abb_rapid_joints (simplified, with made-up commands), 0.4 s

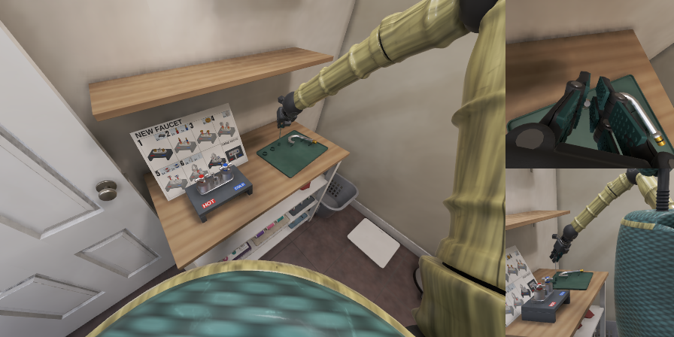R joints 133 14 25 98 -105 -22 -92, 926 -105 151, 66 8 -75, 13 -99 1, 12. Torso joints 586. Base. Head 3 46. Camera 131 4 616, 70 4 -72, 5 -100 0
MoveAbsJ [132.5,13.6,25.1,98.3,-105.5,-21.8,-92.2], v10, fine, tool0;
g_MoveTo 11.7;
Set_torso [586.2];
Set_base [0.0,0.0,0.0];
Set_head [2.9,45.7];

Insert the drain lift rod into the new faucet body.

MoveAbsJ [136.1,11.1,28.4,103.3,-103.3,-22.2,-93.7], v300, fine, tool0;
g_MoveTo 8.0;
